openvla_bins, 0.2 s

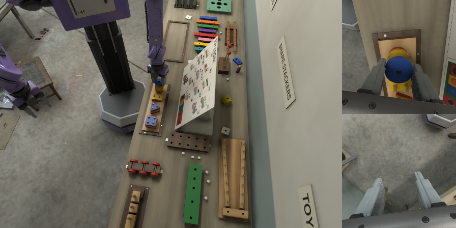R -524 -20 822, -1 50 87, 66 -65 38, 56. L -64 -172 1089, 0 50 87, 91 36 -20, 47. Base. Camera 950, 1 -50 -87

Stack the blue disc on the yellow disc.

128 128 128 128 128 128 151 128 129 128 128 128 128 100 128 128 128
